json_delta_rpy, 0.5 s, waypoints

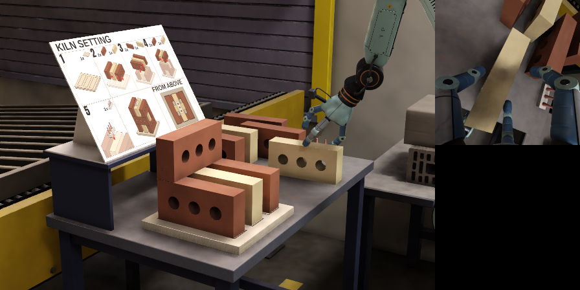R 434 -69 118, 59 7 -80, 12 -99 0, 86, tips 0 -51 147, 44 26 146, -44 26 147. Base. Camera -408 1524 633, 57 -77 -29, -80 -60 0

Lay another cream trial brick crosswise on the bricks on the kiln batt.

{"arm": {"position": {"x": 14.4, "y": 2.5, "z": -41.7}, "rotation": {"roll": -0.1, "pitch": -0.1, "yaw": 0.0}, "grip": 0.60, "thumb": {"thumb_x": 0.0, "thumb_y": 0.8, "thumb_z": 0.3}, "index": {"index_x": 0.0, "index_y": -0.1, "index_z": -0.3}, "middle": {"middle_x": -0.5, "middle_y": 0.8, "middle_z": -0.5}}, "base": {"forward": 0.3, "left": 0.1, "turn_left": 0.0}}
